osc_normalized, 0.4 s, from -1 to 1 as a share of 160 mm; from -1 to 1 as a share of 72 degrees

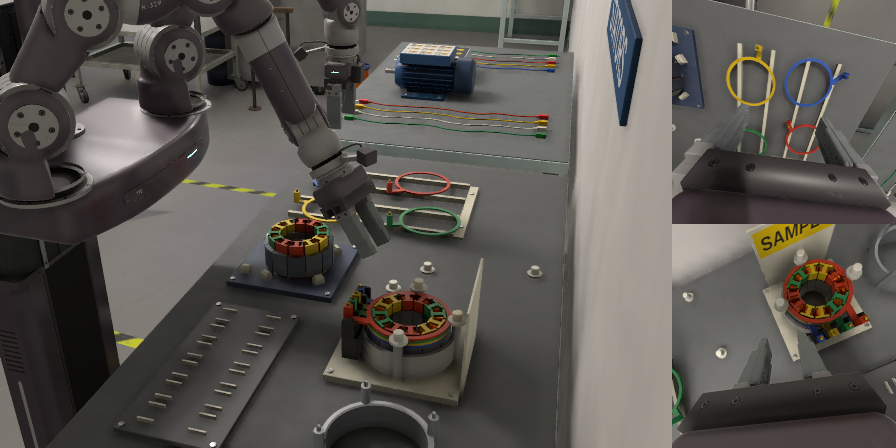R 483 44 128, 56 -14 -82, -25 -97 0, 38. L 298 474 189, 0 0 -100, 0 100 0, 94. Base. Camera 730 -944 687, -27 85 -46, 95 30 -1

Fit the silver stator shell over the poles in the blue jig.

[0.002, -0.002, -0.001, 0.000, 0.000, 0.000, 0.19, 0.002, -0.002, 0.000, 0.000, 0.000, 0.000, -1.00, 0.319, -0.304, 0.002]
